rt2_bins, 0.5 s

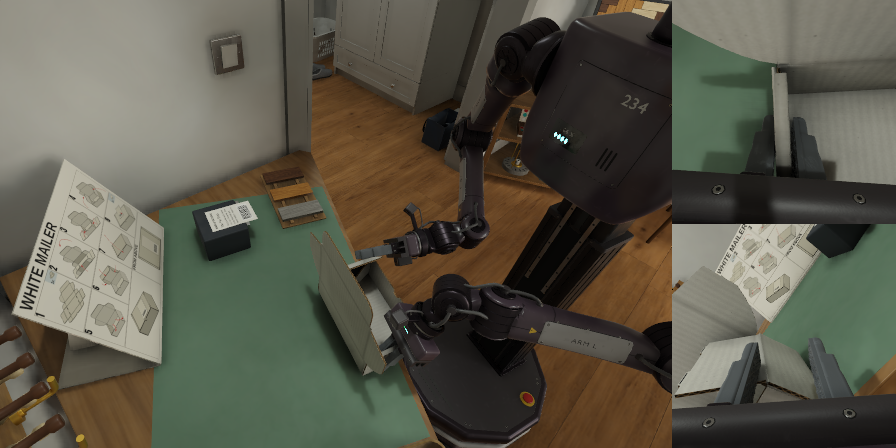R 429 -182 855, 98 -21 -6, -18 -62 -76, 41. L 512 44 805, 53 -7 -84, -13 -99 -1, 12. Base. Camera 790 290 1529, -36 -61 -70, -89 45 6

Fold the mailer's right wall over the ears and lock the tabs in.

0 130 133 121 72 174 133 171 128 128 128 128 128 128 238 128 128 128
